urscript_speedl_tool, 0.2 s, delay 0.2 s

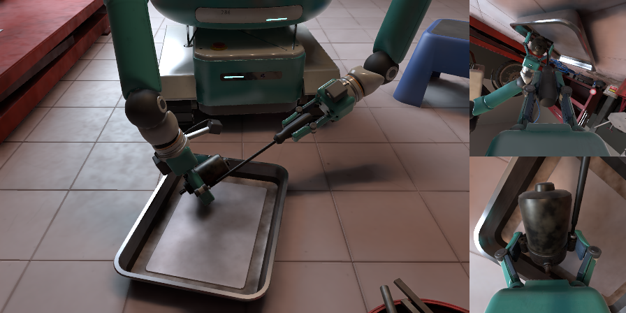R -76 535 631, 36 92 16, 42 0 -91, 85. L 125 420 686, -82 42 -38, 54 38 -75, 22. Camera 566, 0 58 81, 100 0 0

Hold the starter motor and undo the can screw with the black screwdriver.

speedl(in_tool([0.000, 0.000, 0.000, 0.00, 0.00, 0.00]), a=5) # right
rq_move(55) # right
speedl(in_tool([0.003, -0.003, 0.002, 0.00, 0.00, 0.00]), a=5) # left
rq_move(254) # left
